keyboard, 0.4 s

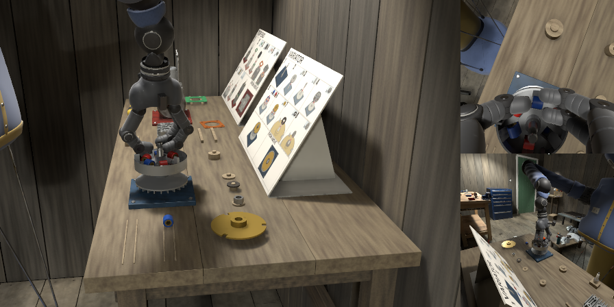R -163 363 1039, -6 97 22, 90 -4 43, 12, tips 0 -20 159, 15 11 159, -15 17 159. Base. Camera 456, 0 34 94, 100 0 0

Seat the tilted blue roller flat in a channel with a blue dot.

> r14 w1 z2 index 0 5 1 middle 0 -1 1
